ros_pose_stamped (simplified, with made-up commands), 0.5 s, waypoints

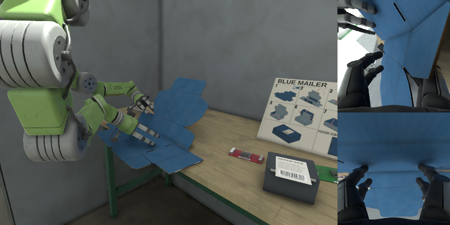R 424 -26 829, 79 -8 -61, 10 99 1, 110, tips 18 -64 146, 18 62 147, -18 62 147, -18 -62 147. L 551 93 875, -6 -92 -38, 69 24 -69, 48, tips 18 32 147, 18 -32 147, -18 -32 146, -18 32 147. Base. Camera -53 -681 1165, 65 70 -28, 74 -68 1
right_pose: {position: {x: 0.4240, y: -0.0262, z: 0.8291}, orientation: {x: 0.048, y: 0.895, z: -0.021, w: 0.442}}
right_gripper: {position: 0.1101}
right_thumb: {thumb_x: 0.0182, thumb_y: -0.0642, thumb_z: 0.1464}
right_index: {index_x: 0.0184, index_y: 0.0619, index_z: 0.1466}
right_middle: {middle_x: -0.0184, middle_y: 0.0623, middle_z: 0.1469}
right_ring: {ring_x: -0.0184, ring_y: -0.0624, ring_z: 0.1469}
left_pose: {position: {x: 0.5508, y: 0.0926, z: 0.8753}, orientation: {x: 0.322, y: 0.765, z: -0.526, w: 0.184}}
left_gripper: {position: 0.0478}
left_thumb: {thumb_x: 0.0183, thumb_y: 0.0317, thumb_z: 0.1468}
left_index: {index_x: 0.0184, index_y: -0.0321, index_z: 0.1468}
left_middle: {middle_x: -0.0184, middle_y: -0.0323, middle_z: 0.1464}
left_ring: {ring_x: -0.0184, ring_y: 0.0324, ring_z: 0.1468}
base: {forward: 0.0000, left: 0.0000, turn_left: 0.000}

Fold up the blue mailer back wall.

right_pose: {position: {x: 0.4238, y: -0.0287, z: 0.8148}, orientation: {x: 0.045, y: 0.897, z: -0.035, w: 0.438}}
right_gripper: {position: 0.1089}
right_thumb: {thumb_x: 0.0210, thumb_y: -0.0594, thumb_z: 0.1474}
right_index: {index_x: 0.0184, index_y: 0.0658, index_z: 0.1473}
right_middle: {middle_x: -0.0184, middle_y: 0.0626, middle_z: 0.1468}
right_ring: {ring_x: -0.0184, ring_y: -0.0627, ring_z: 0.1468}
left_pose: {position: {x: 0.5129, y: 0.0991, z: 0.8789}, orientation: {x: 0.492, y: 0.666, z: -0.466, w: 0.312}}
left_gripper: {position: 0.0318}
left_thumb: {thumb_x: 0.0189, thumb_y: 0.0229, thumb_z: 0.1449}
left_index: {index_x: 0.0184, index_y: -0.0325, index_z: 0.1469}
left_middle: {middle_x: -0.0184, middle_y: -0.0317, middle_z: 0.1472}
left_ring: {ring_x: -0.0184, ring_y: 0.0315, ring_z: 0.1467}
base: {forward: 0.0002, left: 0.0002, turn_left: 0.000}
